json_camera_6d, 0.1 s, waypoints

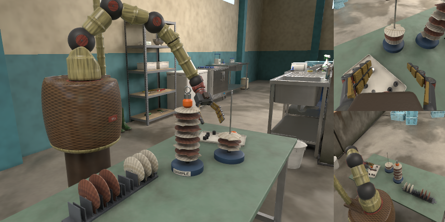R 248 54 1310, 26 84 -48, -93 9 -35, 109. Base. Camera 490, -2 -97 -24
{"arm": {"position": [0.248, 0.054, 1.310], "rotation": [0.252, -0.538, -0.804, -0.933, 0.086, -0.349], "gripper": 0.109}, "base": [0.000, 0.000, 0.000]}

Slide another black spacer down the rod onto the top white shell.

{"arm": {"position": [0.239, 0.056, 1.404], "rotation": [0.256, -0.529, -0.809, -0.929, 0.096, -0.357], "gripper": 0.052}, "base": [-0.001, -0.001, 0.000]}
